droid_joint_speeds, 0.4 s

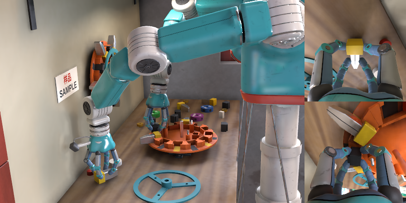R joints 88 29 -116 93 85 -37 -56, 432 -84 82, 7 17 -98, -76 65 5, 28, tips 0 -20 122, 23 0 122, 0 21 122, -22 0 122. L joints 79 23 -118 53 -65 48 42, 538 189 33, -1 0 -100, 100 7 -1, 34, tips 0 27 122, 30 0 123, 0 -21 123, -20 0 122. Torso joints 582. Base. Camera 98 1233 592, 24 -93 -29, -97 -24 -5

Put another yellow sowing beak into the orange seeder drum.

[-0.03, 0.02, 0.01, 0.00, -0.02, 0.04, -0.02, 0.76, 0.000, -0.031, 0.013, 0.039, 0.008, 0.015, 0.005, 0.032, 0.011, -0.045, 0.008, 0.018, 0.23, 0.15, 0.02, 0.59, -0.19, -0.02, -0.42, 0.84, 0.000, 0.000, 0.000, 0.000, 0.000, 0.000, 0.000, 0.000, 0.000, 0.000, 0.000, 0.000, 0.000, 0.000, 0.000, 0.000]
